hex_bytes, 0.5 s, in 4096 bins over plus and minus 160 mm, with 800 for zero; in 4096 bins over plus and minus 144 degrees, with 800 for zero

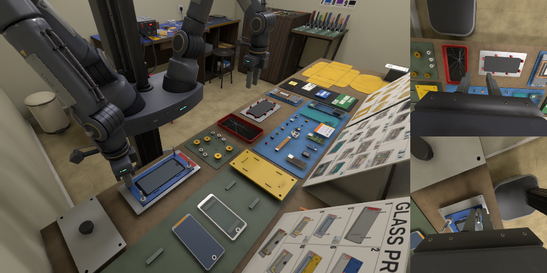R -229 491 361, 0 100 0, -51 0 86, 14. L 201 361 764, 0 100 0, 72 0 69, 35. Base. Camera 533, 1 65 76, 100 -1 0

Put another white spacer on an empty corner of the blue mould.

7FF801835800800800C80800800800800800800AE3800800800
